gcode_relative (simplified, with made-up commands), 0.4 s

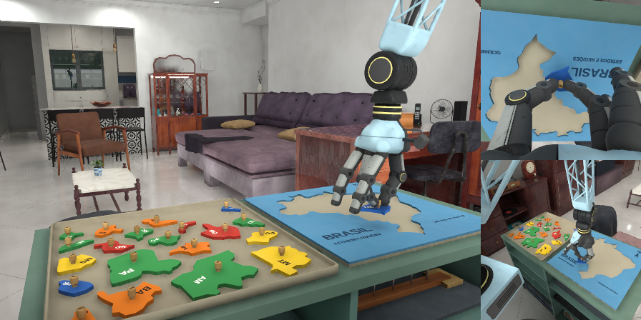R 500 -232 81, 1 4 -100, 28 96 4, 6, tips 0 -16 175, 30 98 176, 0 13 177, -30 96 176. Base. Camera 102 550 326, 73 -66 -19, -67 -74 -1

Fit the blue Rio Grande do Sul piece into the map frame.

G91 G1 X-46.5 Y-35.7 Z-10.5 A0.1 B-0.5 C14.0 S0.0
